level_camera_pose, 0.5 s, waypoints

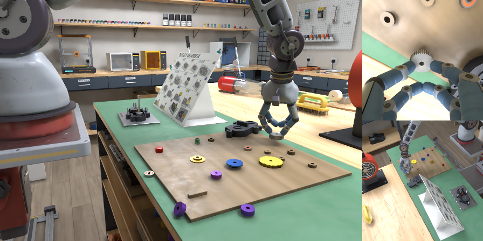R 291 232 758, 11 97 23, -90 0 44, 22, tips 18 -18 147, 18 19 147, -18 6 143, -18 -6 143. Base. Camera 289, 0 27 96, 100 0 0
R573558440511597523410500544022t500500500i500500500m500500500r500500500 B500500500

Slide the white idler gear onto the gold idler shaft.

R565539445510597524408500538007t500512496i500481493m500494498r500506498
